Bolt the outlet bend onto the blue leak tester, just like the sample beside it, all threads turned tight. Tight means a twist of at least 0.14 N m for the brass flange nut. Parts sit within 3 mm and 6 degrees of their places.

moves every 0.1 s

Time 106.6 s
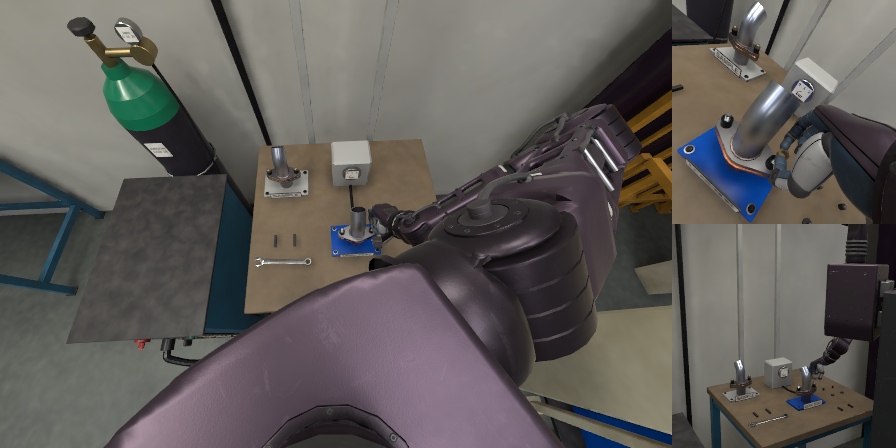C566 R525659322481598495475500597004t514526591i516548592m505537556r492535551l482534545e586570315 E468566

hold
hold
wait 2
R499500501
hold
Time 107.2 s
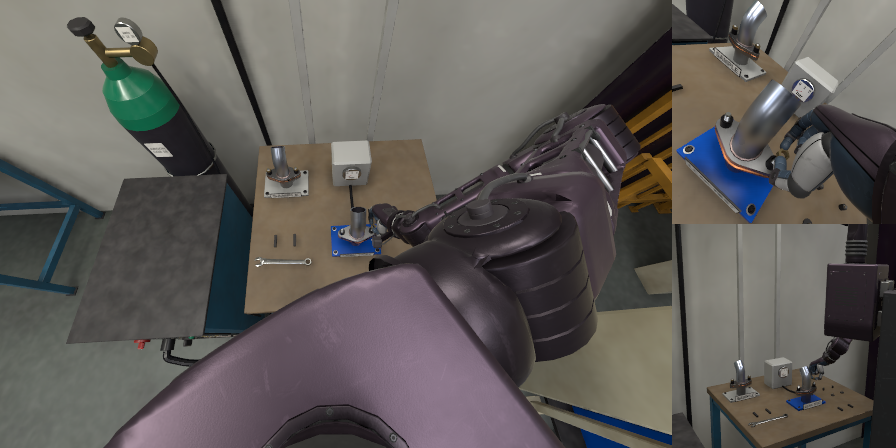C566 R525659323481598495475500597004t514526591i516548592m505537556r492535551l482534545e586570315 E468566

R498500501
hold
hold
hold
R500502500
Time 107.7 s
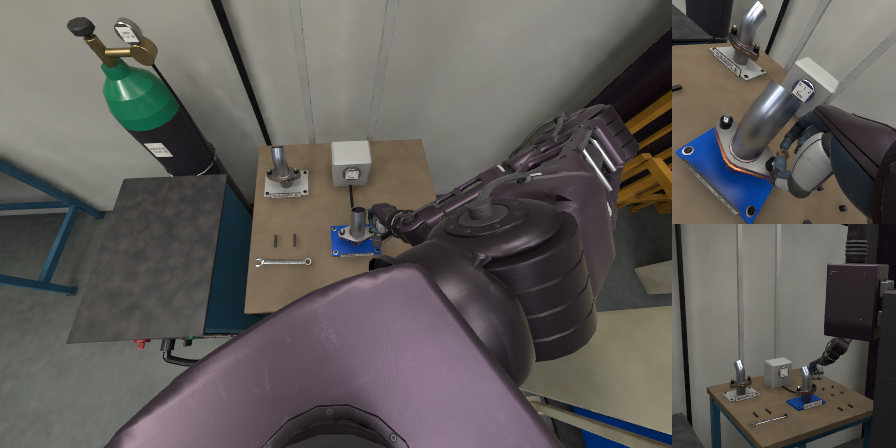C566 R525659323481598495475500597004t514526591i516548592m505537556r492535551l482534545e586570315 E468566

R501504500500499499500e497500503
R500504500
R499503500
hold
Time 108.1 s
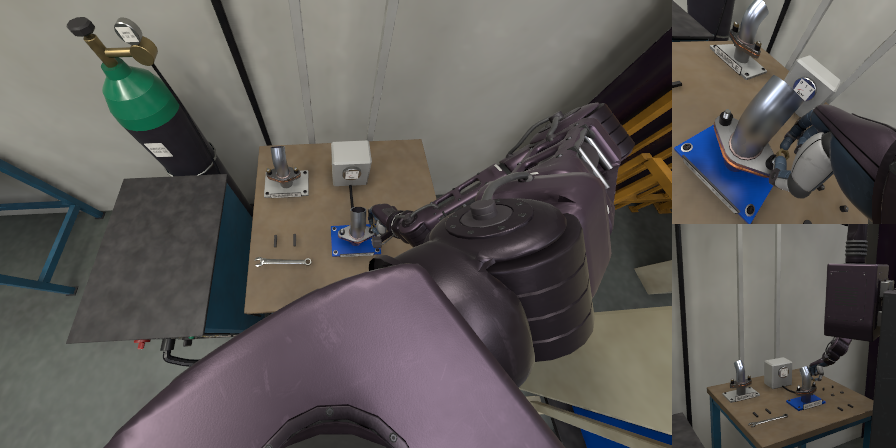C566 R525660323482598495475500597004t514526591i516548592m505537556r492535551l482534545e585570316 E468566

hold
R500500500
hold
Rt501503498m500500501l500500501
R499501499
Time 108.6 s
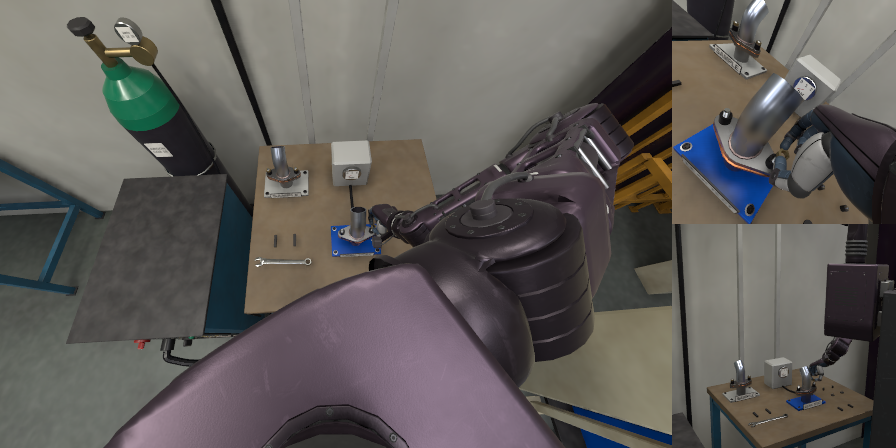C566 R525661323482598495475500597004t514526591i516548592m505537557r492535551l482534546e585570316 E468566

R498502499500500501500
R498502500
R499503500
hold
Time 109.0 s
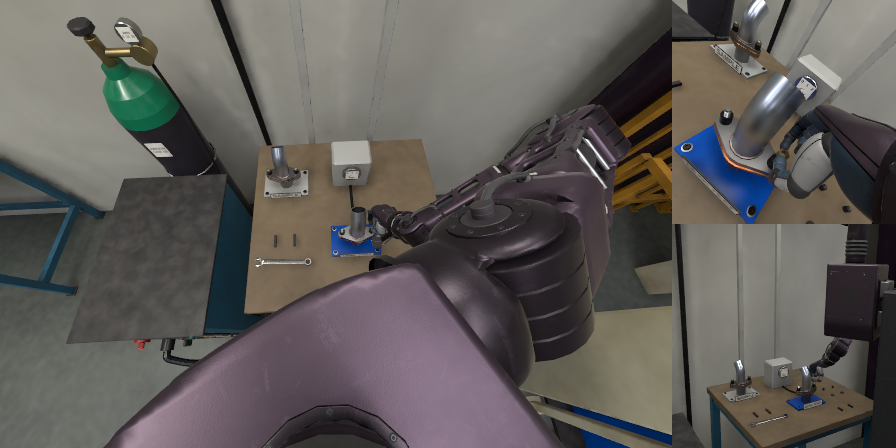C566 R525662323481598495475500597004t514526590i516548592m505537557r492535551l482534546e585571316 E468566

R500503499
hold
R499502500
R499502500
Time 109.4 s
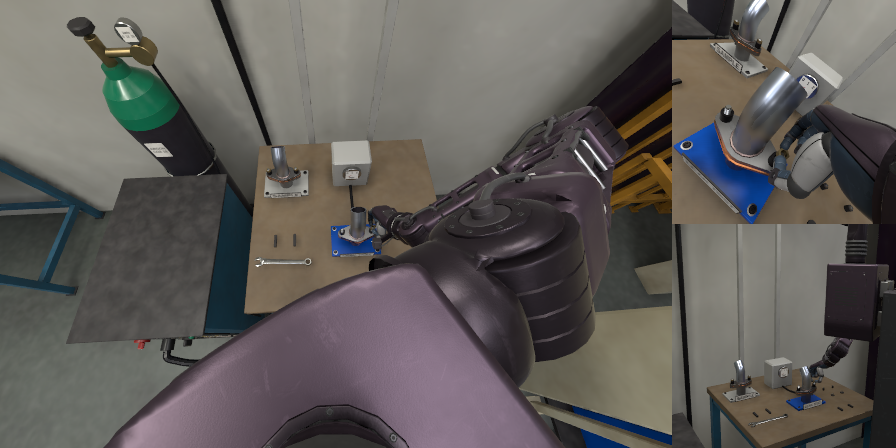C566 R525663323481598495475500597004t515526590i516548592m505537557r492535551l482534546e584572316 E468566

R499502500
hold
R499501500
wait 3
Rt500502500i500499500
Rt500500501i500499500
Rt500498500i500502500
Rt500496500i500504500
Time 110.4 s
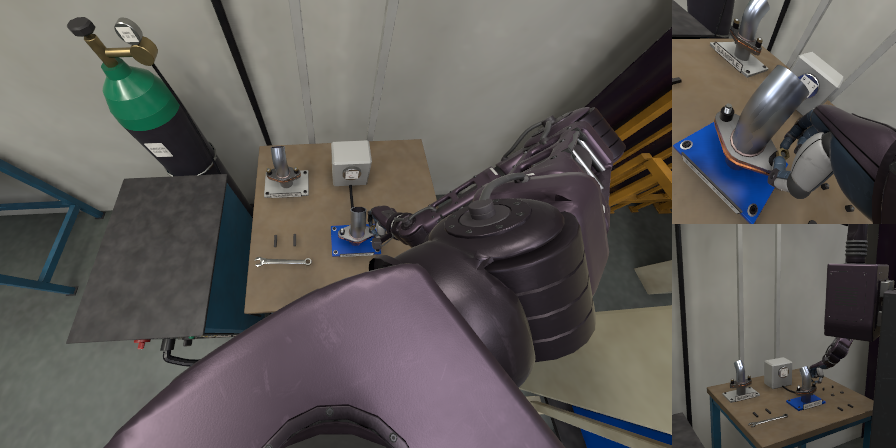C566 R525663323481598495475500597005t515525591i516548592m505537557r492535551l482534546e584572317 E468566

Rt499492500i499510499m500500501r500500501l500500501
Ri499509500m500499503r500500502
Rt500499500i499505500m500499504l500499502
Rr500500502l500499502
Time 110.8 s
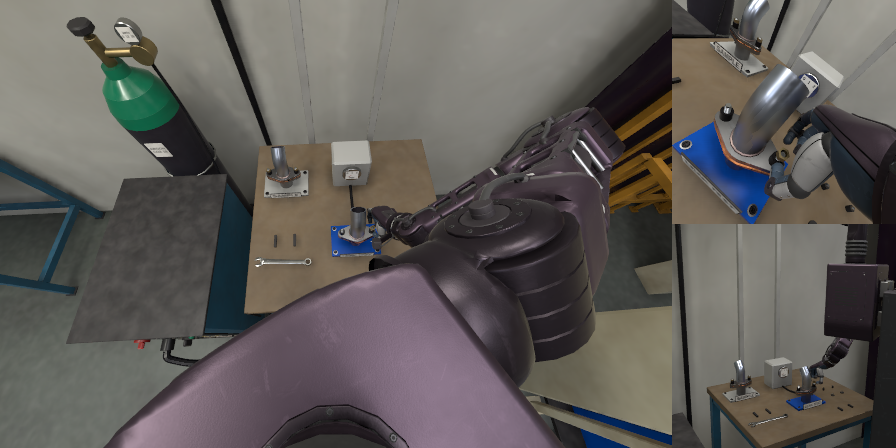C566 R525663323481598495475500597016t514518591i515557591m505537559r492535552l482534547e584572316 E468566

R499498499t500503500m500500502
R499495499r500500502l500500502
R501491500
R503487501
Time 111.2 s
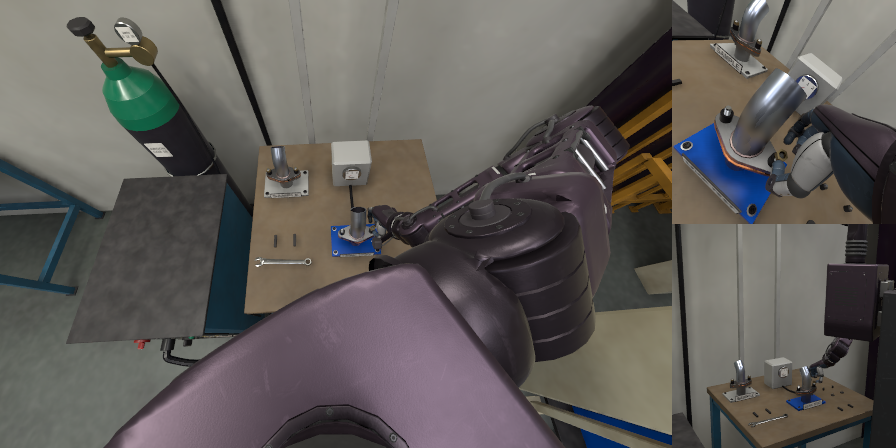C566 R525662323481598495475500597013t514521591i514558592m505536562r492534555l482533550e585571316 E468566

R507485502r500499501
R510483502
R510485502
R508488501
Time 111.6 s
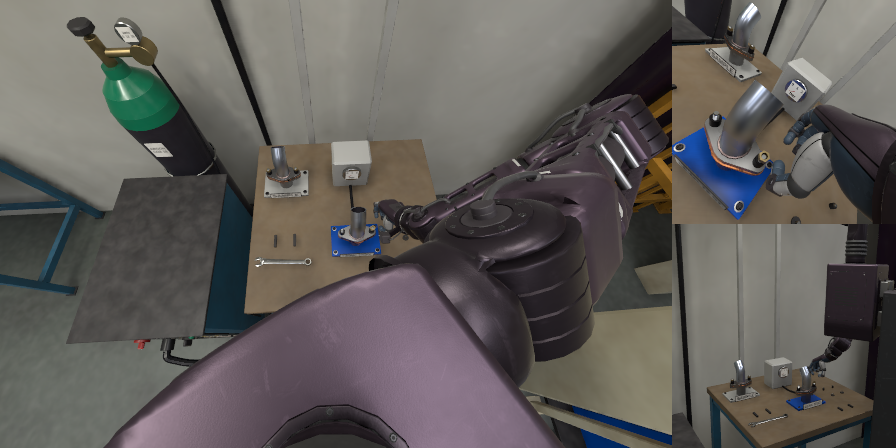C566 R529655324481598495475500597013t514521591i514558592m505536562r492534556l482533550e589565314 E468566

R504493501
hold
hold
hold
Rt500499501i499501502
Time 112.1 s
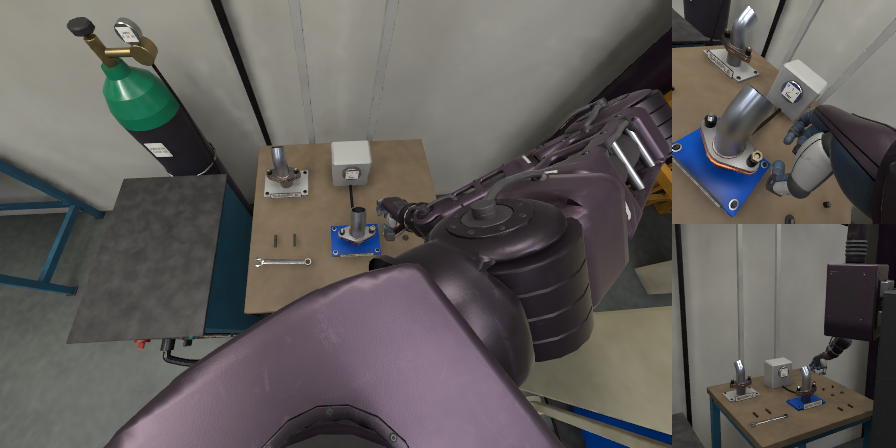C566 R530654325481598495475500597013t514521591i514558592m505536562r492534556l482533550e590563313 E468566

Rt500495506i498508508
Rt500484513i498519513
Rt501474512i499525510
Rt500476506i501520504
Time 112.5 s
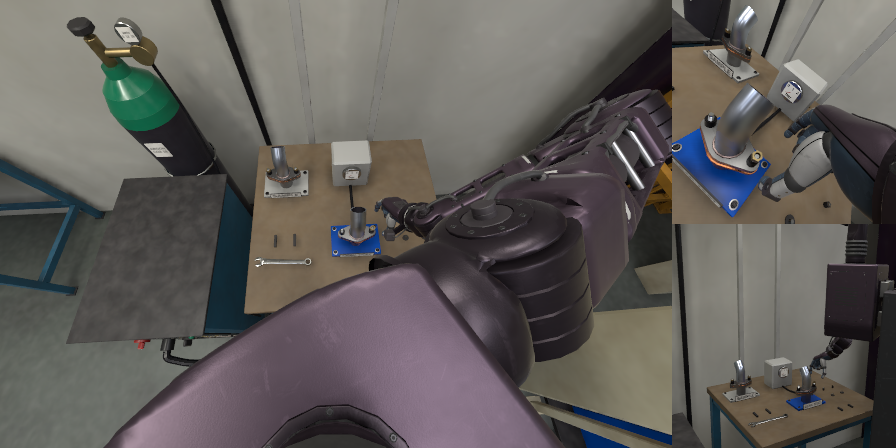C566 R530654325481598495475500597046t514500605i512582605m505536562r492534556l482533550e590563313 E468566

Rt498484500i501512499
hold
Rt499497499
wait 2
Rt500507501i500493501
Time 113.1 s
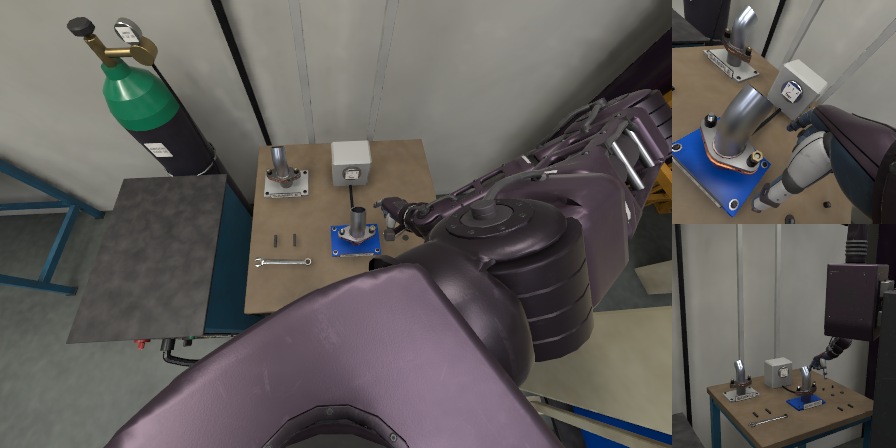C566 R530654325481598495475500597060t513490603i513589604m505536562r492534556l482533550e590563313 E468566

R498500499500500501500t500516501i500483501
R497501499500500502500t500515501i500484501
R497501499500500502500t500512500i500487500
R497501499499500502500t500513500i500487500
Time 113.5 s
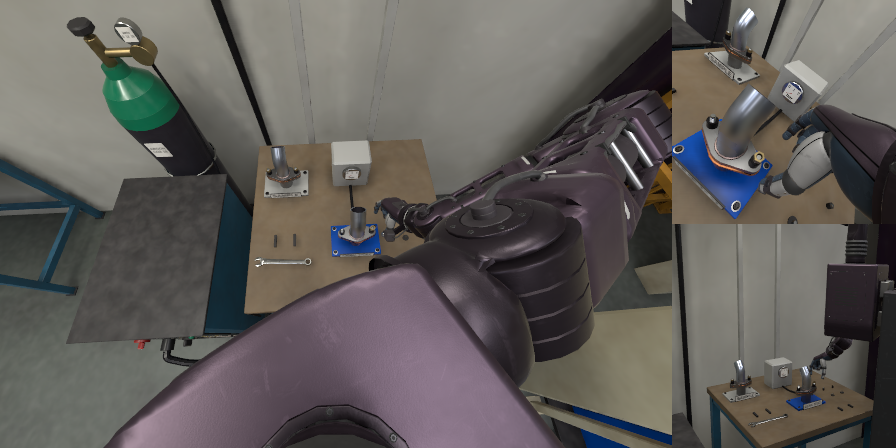C566 R530654324479598495475500597035t513506605i513571605m505536562r492534556l482533550e590563313 E468566

R497501499t500513500i500487500
R497501499500500502500t500512500i500488500
R497501499500500502500t500509500i500489500
Rt500509500i500496500
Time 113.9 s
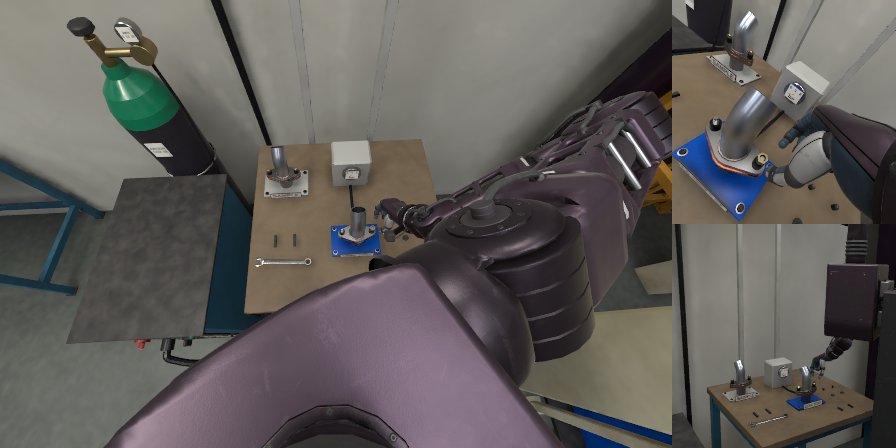C566 R529655324476597494475500597013t513520605i513556605m505536562r492534556l482533550e590564313 E468566

R498501499499500501500t500503500i500496500
R497501499499500502500t500504500
Rt500504499i500494499
R497500499500499502500t501516494i502483494m500500498r500500498l501500498
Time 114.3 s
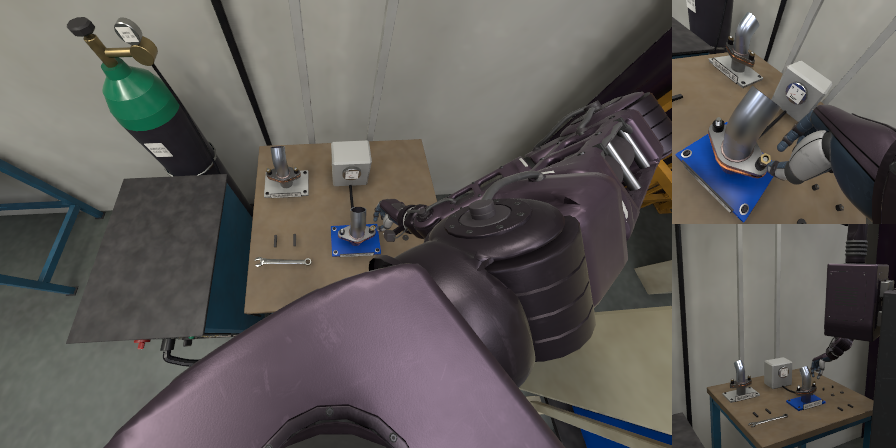C566 R528655324474596493474500597006t513526605i513552605m505536562r492534556l482533550e590564313 E468566

R497501499t500501500i500501500m500500501r499500500l501500500
R497501499500500502500m500500501
R497501499499500502500r500500501l500500501
R497501499499500502500
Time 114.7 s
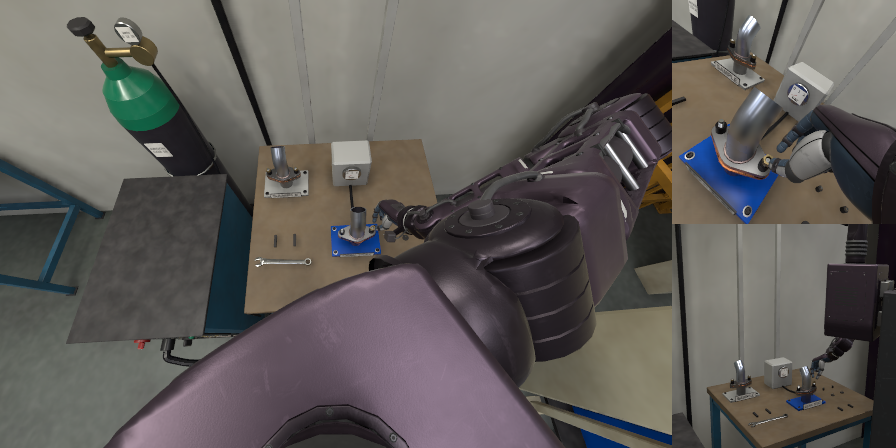C566 R527655324472596493474500597004t513528604i513551605m505536562r491534556l482533550e590564313 E468566

Ri500501500
R497501500500500501500
R497501499500500502500
R497501499
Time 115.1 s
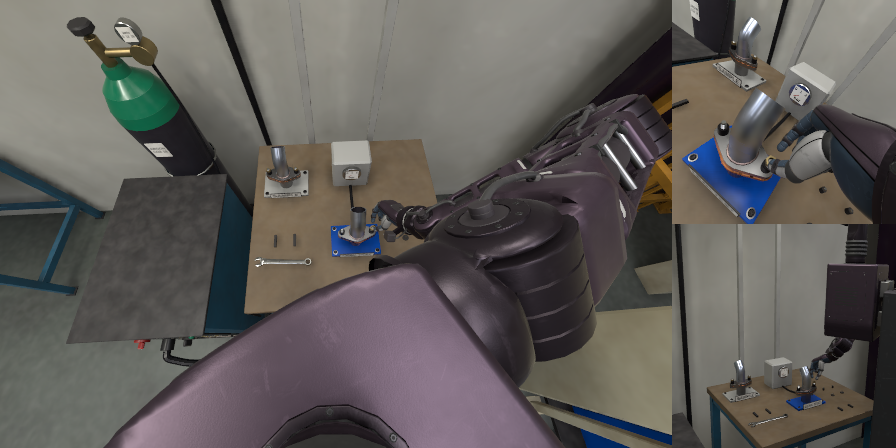C566 R526656323470595492474500597005t513527605i513552605m505536563r492534556l482533550e590565313 E468566

R498501499499500502500
R497501499
R497501499499499502500
R497505499
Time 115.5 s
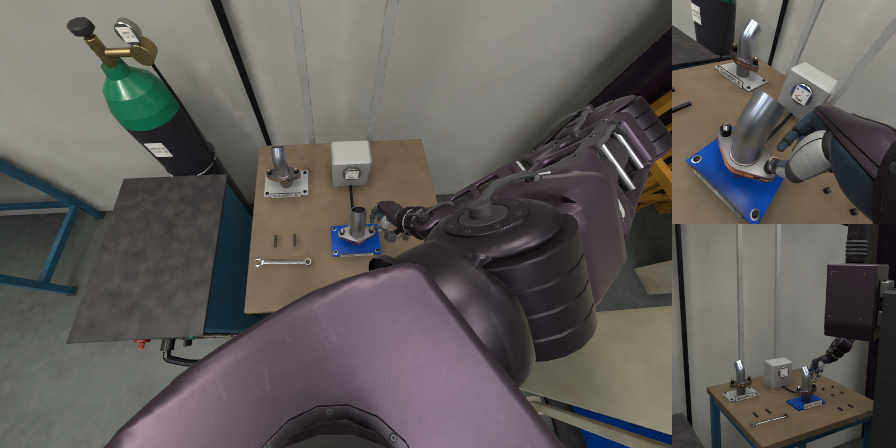C566 R526656323467594491473500596005t513527605i513552605m505536563r492534556l482533550e589565313 E468566

R499509499500500500500
R499509500
R499507500
R499504500
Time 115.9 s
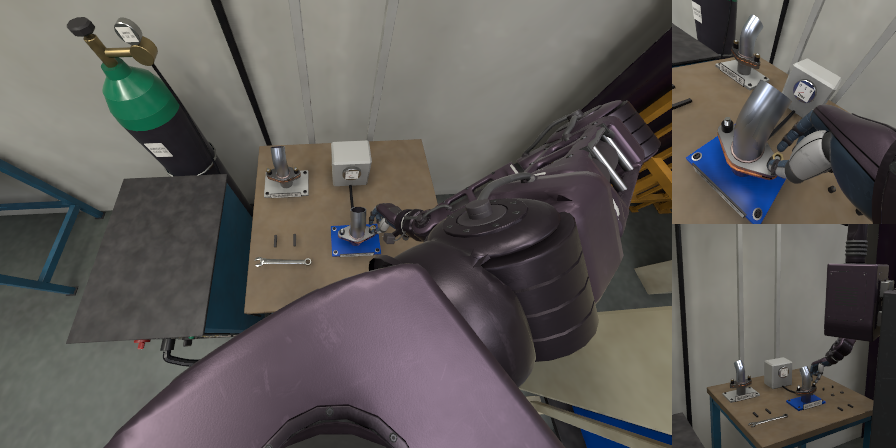C566 R526660323467594491473500596005t513526605i513552605m505536563r492534556l482533550e588568314 E468566

hold
hold
R494500492
R492500487
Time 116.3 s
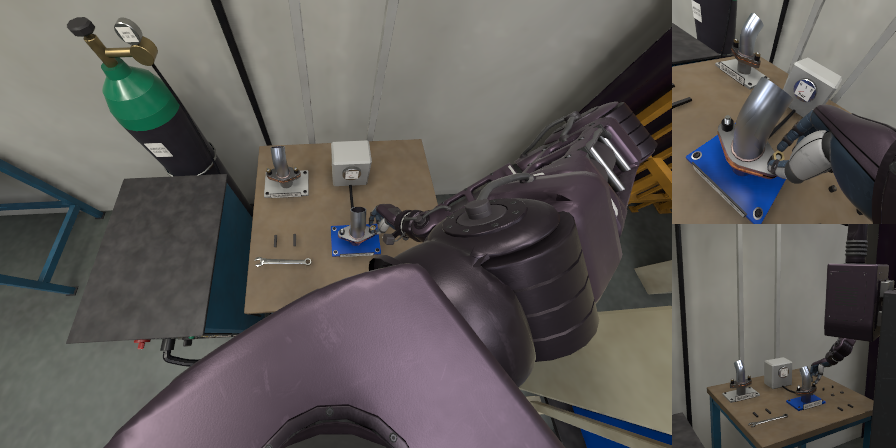C566 R525660322467594491473500596005t513526605i513552605m505536563r492534556l482533550e588568314 E468566

R504500491
R518500502i500499500
R517500514
R506500519i499494499
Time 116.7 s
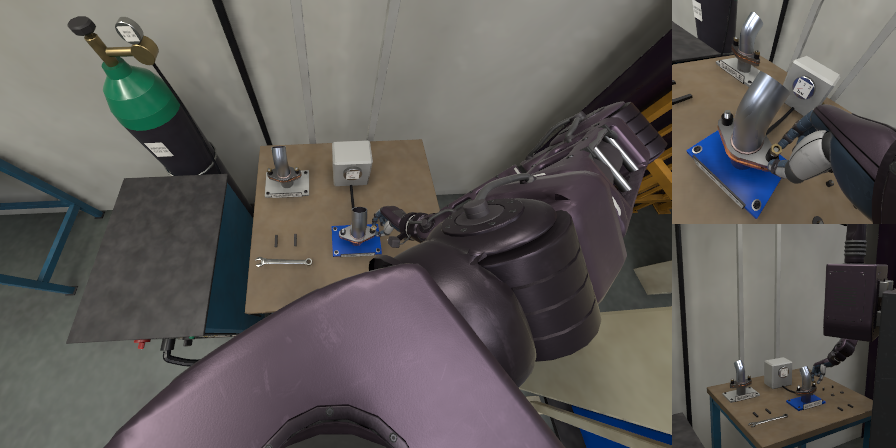C566 R529660322467594491473500596006t513526605i513555606m505536562r492534556l482533550e590567313 E468566

R486499512
R474499499
R479499486e491510506
R492499481t506506499
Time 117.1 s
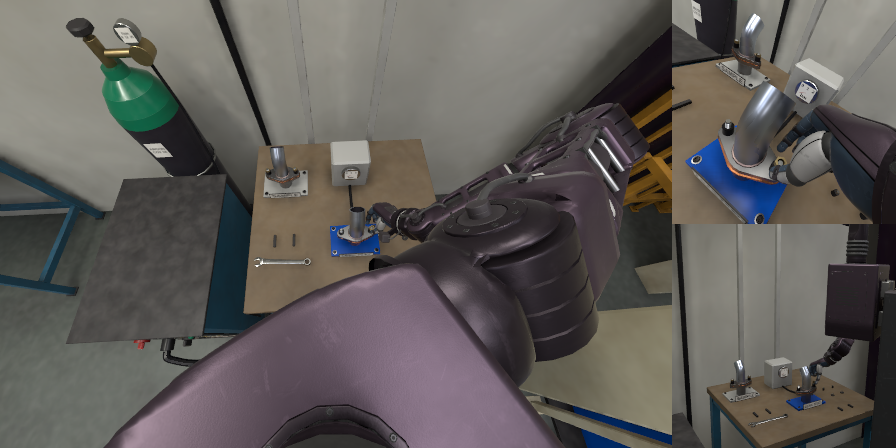C566 R522660323467594491473500596008t510523605i513552605m505536562r492534556l482533550e586569315 E468566

R512500488
R525501500t501501500i500501500
R518500514
R507501519t500499500i500495499
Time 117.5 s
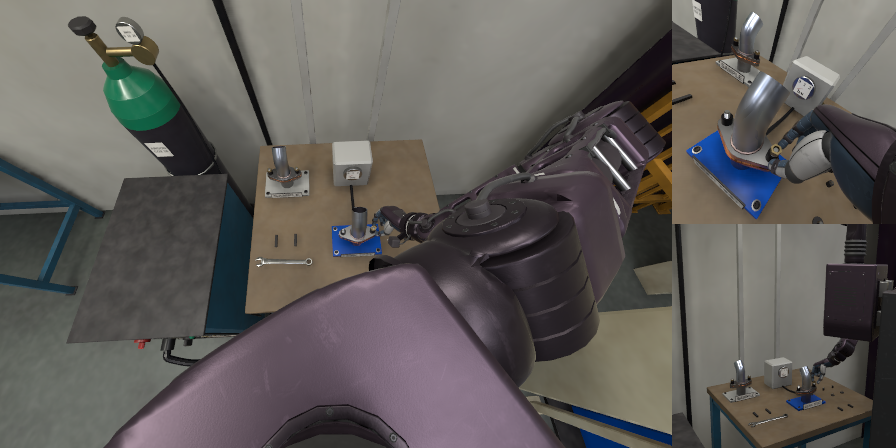C566 R529660322467594491473500596007t513527604i513557606m505536562r492534556l482533550e590567313 E468566

R485499512
R474499498i500499500
R479499485
R493500481t506506500
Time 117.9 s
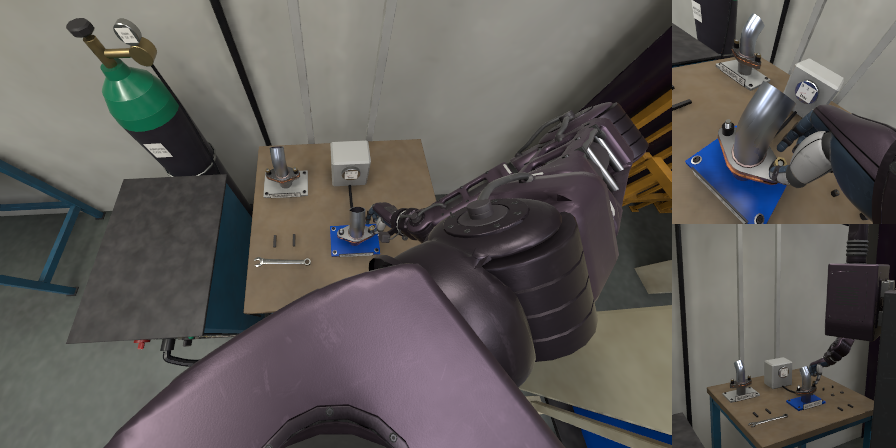C566 R522660323467594491473500596009t510523605i513552605m505536562r492534556l482533550e586569315 E468566

R512501488t503505500
R524500500t501502500
R518500513
R507500519i499495499
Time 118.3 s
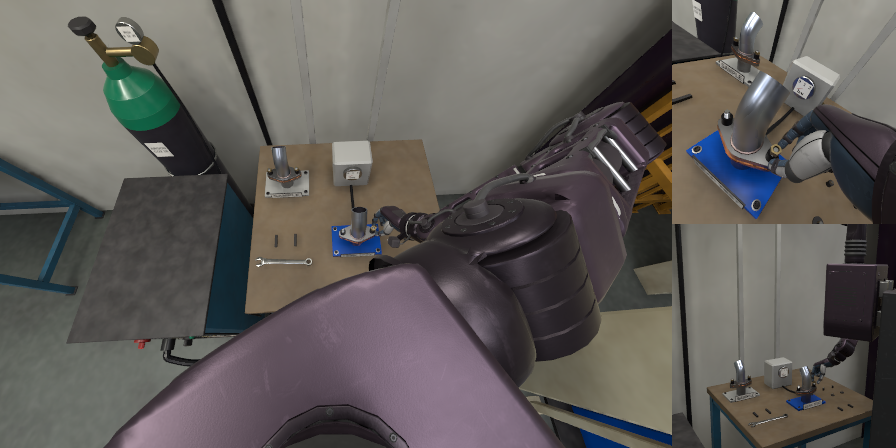C566 R529660322467594491473500596005t513527604i513555606m505536562r492534556l482533550e590567313 E468566

R485499512t500499500
R473499499
R478499485e491511506
R492500481t507505500
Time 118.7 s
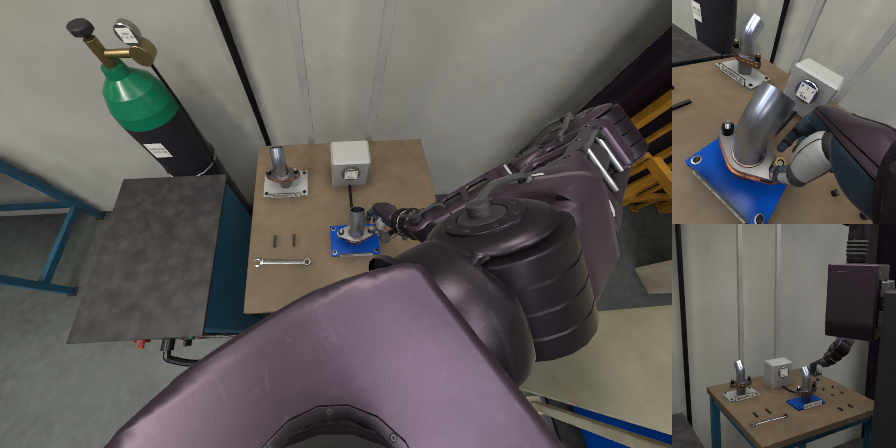C566 R522660323467594491473500596009t510523605i513552605m505536562r492534556l482533550e586569315 E468566

R512501488
R525501500t500502500
R518500513t499500500
R507500519
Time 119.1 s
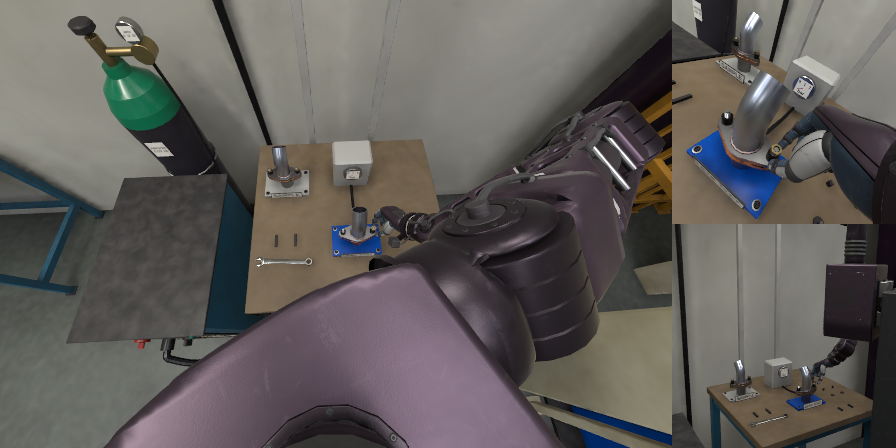C566 R529660322467594491473500596007t513527605i513557606m505536562r492534556l482533550e590567313 E468566

R485499512
R474500499
R479499486
R493499481t507505500
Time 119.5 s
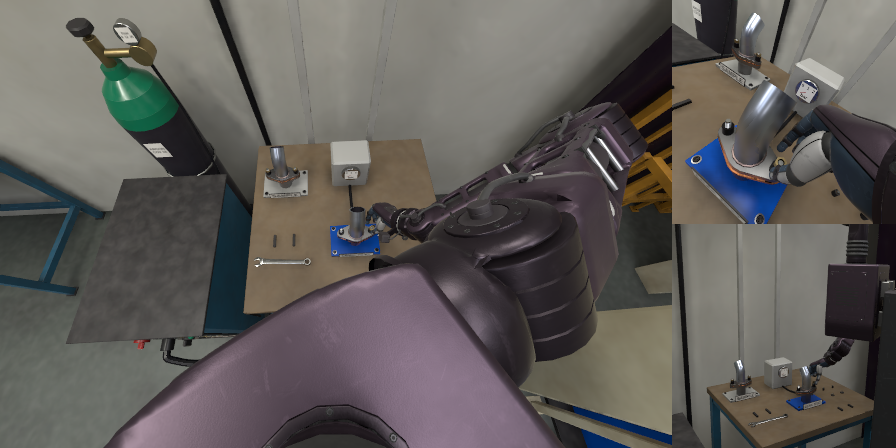C566 R522660323467594491473500596009t510523605i513552606m505536562r492534556l482533550e586569315 E468566

R512500488t504505499
R524501500t501502500
R518500513
R507501519
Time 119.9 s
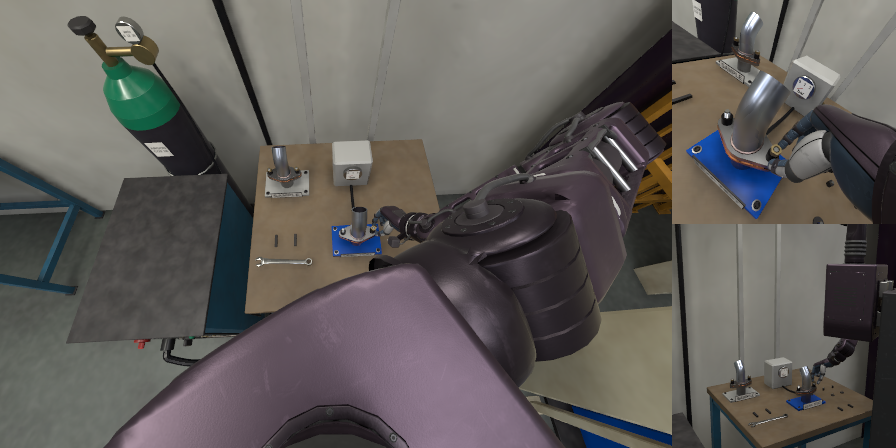C566 R529660322467594491473500596006t513527605i513554606m505536562r492534556l482533550e590567313 E468566

R486500512
R474500499e488512509
R478499485e491510506
R491499480t509503500
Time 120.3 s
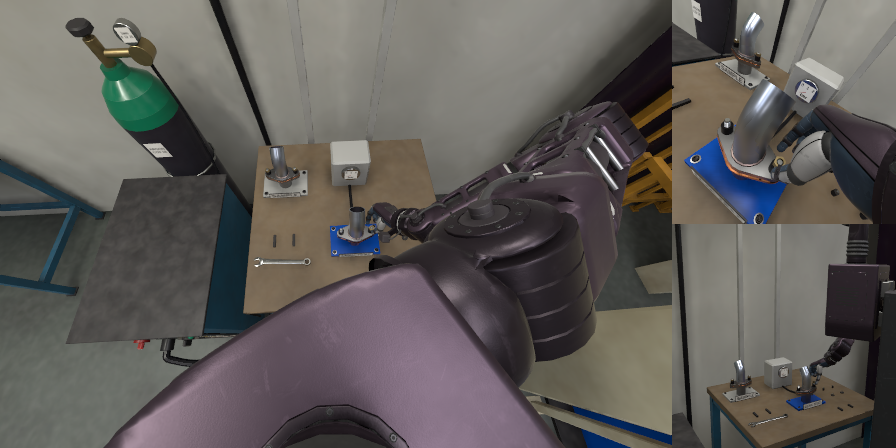C566 R522660323467594491473500596009t509523605i513552606m505536562r492534556l482533550e586569315 E468566

R511500488
R524500501t501501499
R518500514
R507501519t499500500
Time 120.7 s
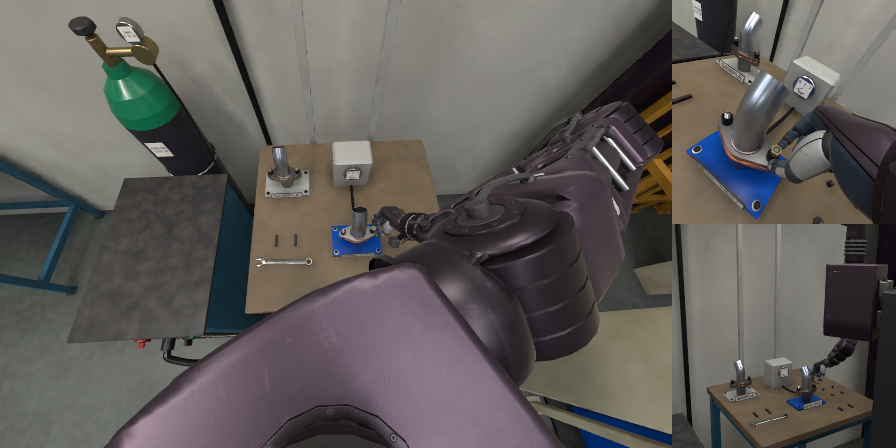C566 R529661322467594491473500596007t513527604i513556606m505536562r492534556l482533550e590567313 E468566

R486500511
R474499498
R479499486
R492499481t507504500
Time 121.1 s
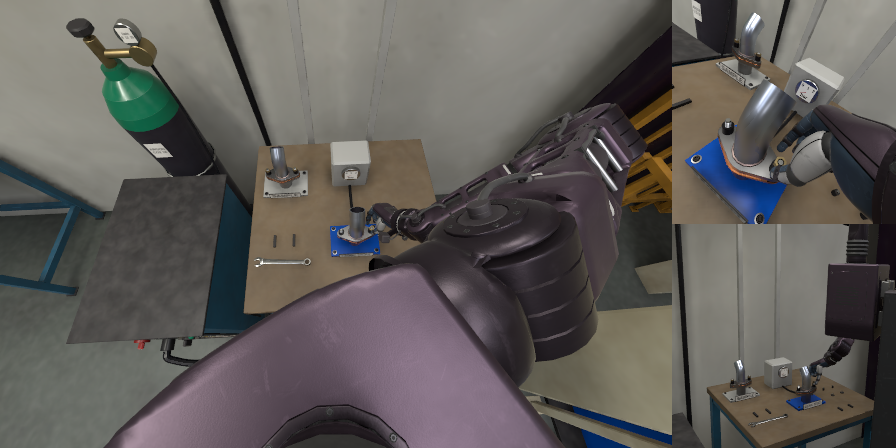C566 R522661323467594491473500596008t509523605i513552606m505536562r492534556l482533550e586570315 E468566

R512500488t504504499
R524500500t501501500
R518501514
R507501520
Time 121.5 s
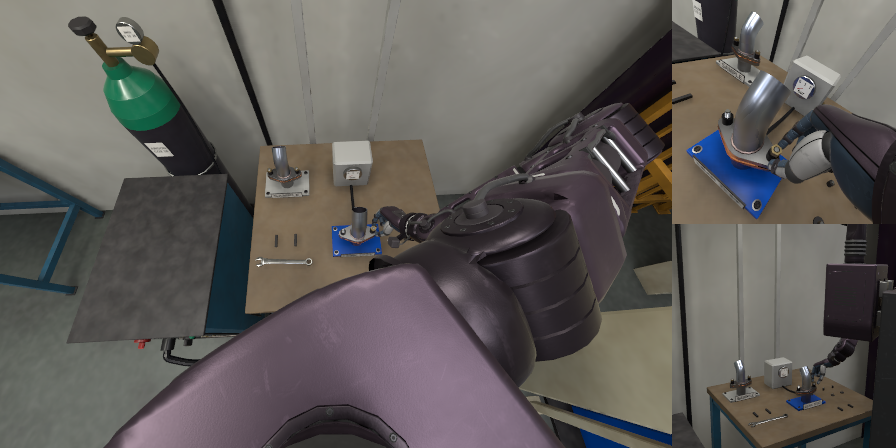C566 R529661322467594491473500596006t513526605i513554606m505536562r492534556l482533550e590567313 E468566

R486499512
R474499498
R479499485e491510506
R491500479t509502500
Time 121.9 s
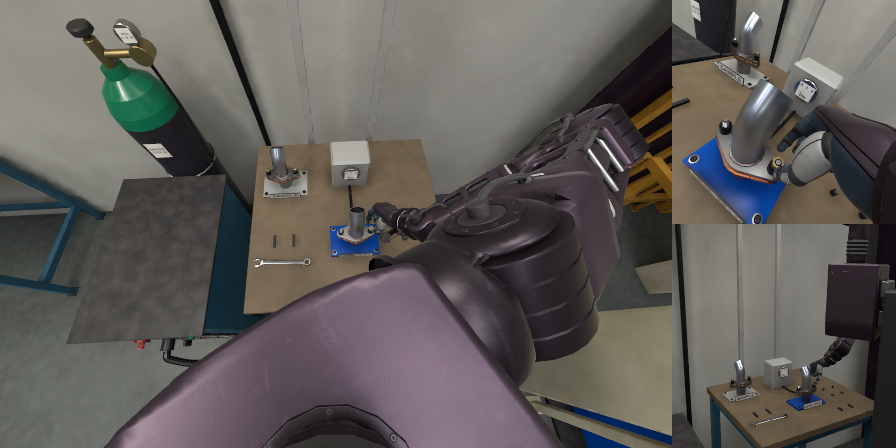C566 R523661323467594491473500596009t506523605i513552606m505536562r492534556l482533550e586570315 E468566

R510501487t509505500
R523500500t502502500
R518500514
R507501519
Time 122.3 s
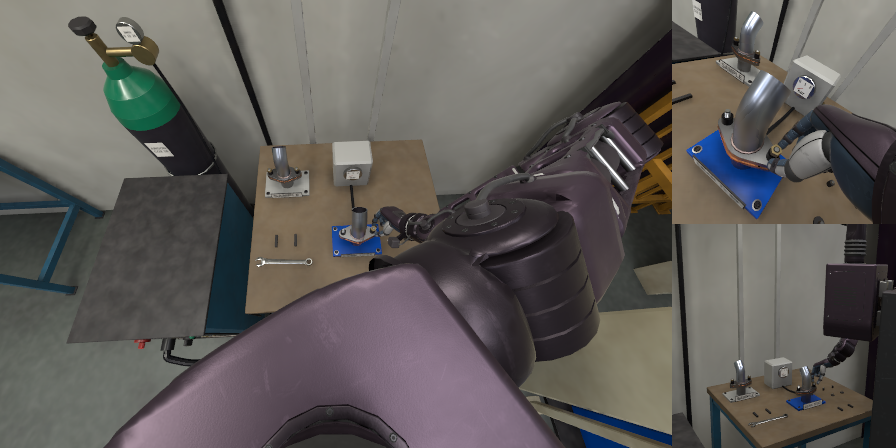C566 R529661322467594491473500596006t514527605i513555606m505536562r492534556l482533550e590567313 E468566

R486499512t499499500i500497499
R475499499
R483499492
R499500492t506505499
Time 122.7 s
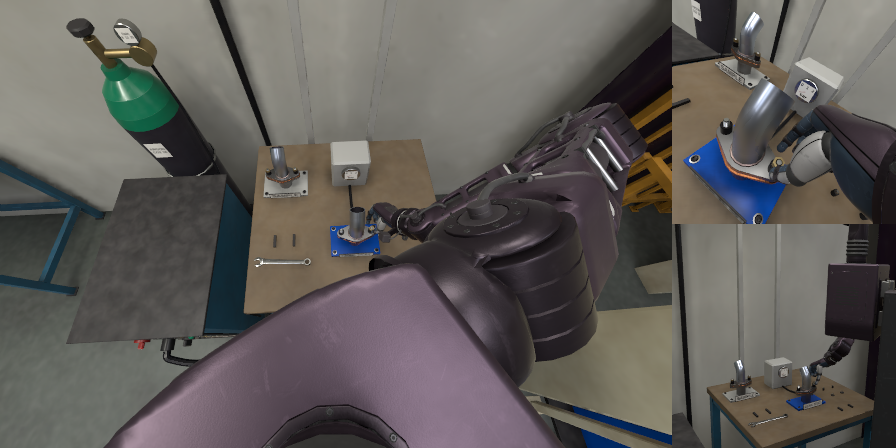C566 R523661324467594491473500596010t509521605i513551605m505536562r492534556l482533550e586569315 E468566

R506500495t505507498i500501500
R505500498t503505499
Rt501502500
Rt500501500
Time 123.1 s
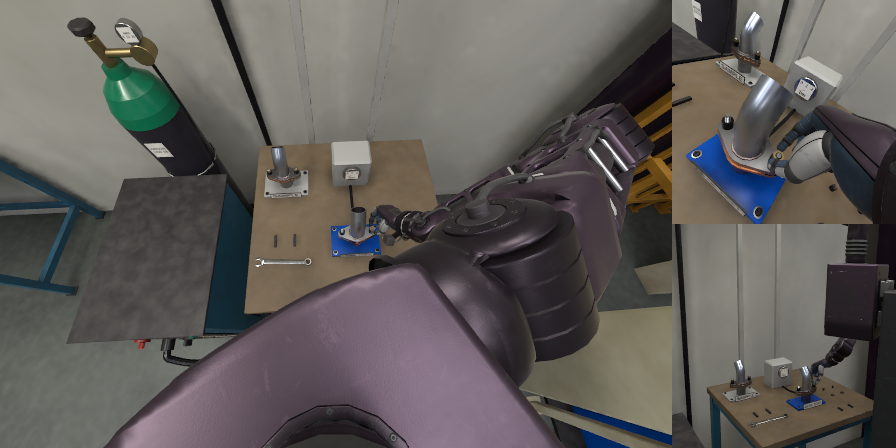C566 R526661323467594491473500596004t514527604i513552605m505536562r492534556l482533550e588569314 E468566

Rt499500500
R495500496
R490500490t499500500
R496500489t499500500
